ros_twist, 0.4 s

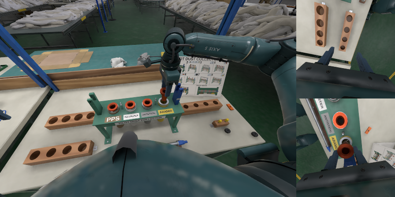R 427 -150 298, 0 -1 -100, 100 0 0, 48. L 316 430 331, 1 0 -100, -100 0 -1, 70. Base. Head -10 48. Camera 107 -13 616, 66 -11 -75, -17 -99 0

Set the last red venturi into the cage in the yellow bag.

right_twist: {linear: {x: 0.001, y: -0.002, z: -0.057}, angular: {x: 0.01, y: 0.00, z: -0.01}}
right_gripper: {position: 0.042}
left_twist: {linear: {x: 0.000, y: 0.000, z: 0.000}, angular: {x: 0.00, y: 0.00, z: 0.00}}
left_gripper: {position: 0.070}
cmd_vel: {linear: {x: 0.000, y: 0.000}, angular: {z: 0.000}}
head: {pan: 0.00, tilt: 0.00}
